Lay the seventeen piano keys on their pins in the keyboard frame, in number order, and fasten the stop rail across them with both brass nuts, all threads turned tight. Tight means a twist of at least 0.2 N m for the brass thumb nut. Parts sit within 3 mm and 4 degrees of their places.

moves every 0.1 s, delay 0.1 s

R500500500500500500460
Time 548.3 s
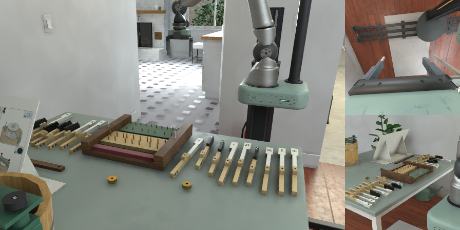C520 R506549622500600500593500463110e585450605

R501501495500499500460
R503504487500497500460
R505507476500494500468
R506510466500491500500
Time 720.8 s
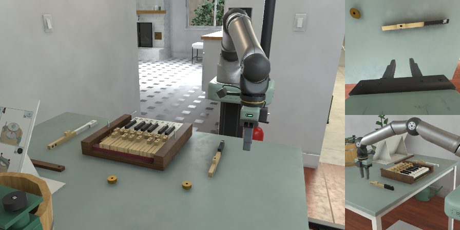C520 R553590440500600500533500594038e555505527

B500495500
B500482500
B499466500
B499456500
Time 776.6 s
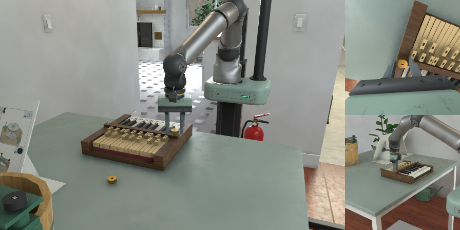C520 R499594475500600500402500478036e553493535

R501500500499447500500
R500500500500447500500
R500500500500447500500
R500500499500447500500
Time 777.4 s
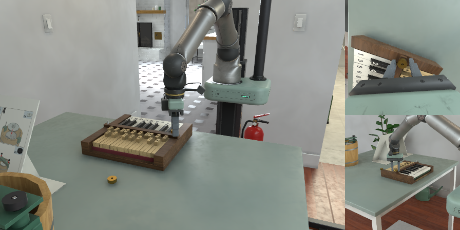C520 R499594475501600500518500402036e541489540

R500500500500448500500
R500500501500448500500
R500500500500447500500
R500499500500447500500
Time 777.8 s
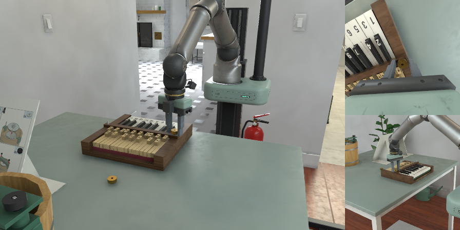C520 R499595475500600500589500455036e533488544

R500500500500448500500
R500500500500448500500
R500500500500448500500
R500500500500447500500
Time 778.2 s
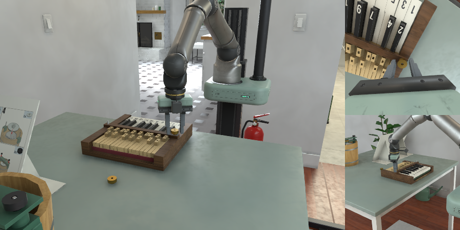C520 R499594475500600500594500534036e527489547

R500500500500447500500
R500500500500448500500
R500501500500448500500
R500501500500447500500
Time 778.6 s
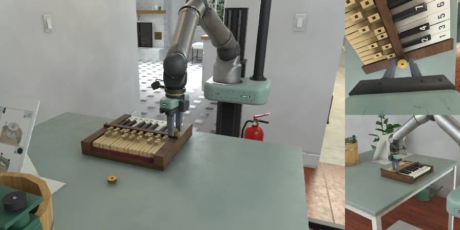C520 R499594475499600500548500588036e522490550

R500500500500447500500
R500500500500448500500
R500500500500449500500
R500500500500457500500
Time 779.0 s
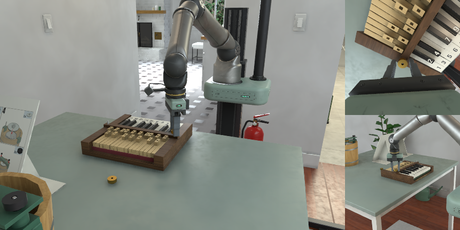C520 R499594475499600500470500595036e516492553

R500500500500467500500
R500500500500482500500
R500500500500495500500
hold
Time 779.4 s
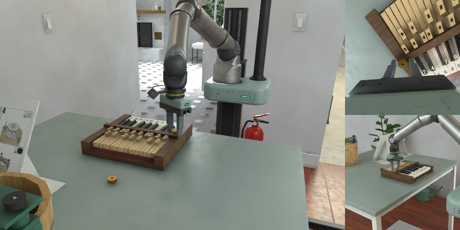C520 R499594475499600500434500575036e512494554

R500500500500500500477
R500500500
hold
hold
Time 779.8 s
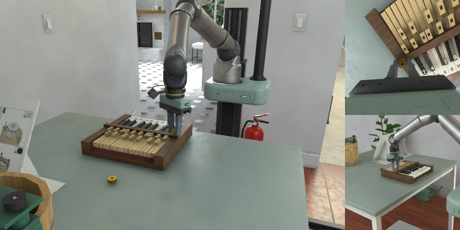C520 R499594475499600500434500575024e512494555

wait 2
R500500500500523500500
R500500500500546500500
R500500500500552500500
R500500500500552500500
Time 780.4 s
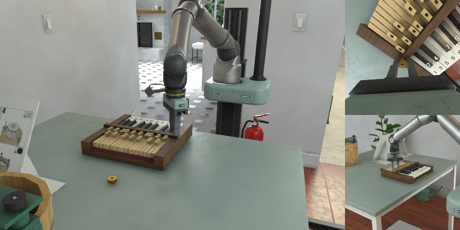C520 R499594475499600500473500596024e515492553

R500500500500553500500
R500500500500553500500
R500500500500553500500
R500500500500552500500
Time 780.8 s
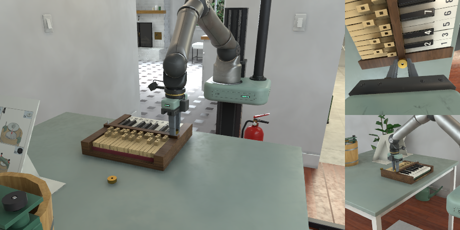C520 R499594475500600500552500585024e521490550

R500500500500552500500
R500500500500553500500
R500500500500553500500
R500500500500553500500
